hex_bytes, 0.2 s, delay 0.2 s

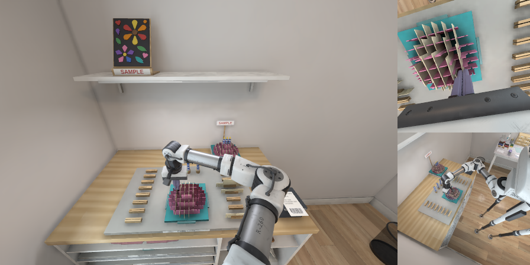R -108 556 442, 0 100 1, -100 0 -3, 0. Base. Camera 654, 0 49 87, 100 0 0

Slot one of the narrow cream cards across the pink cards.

800800800800800800E32800800800
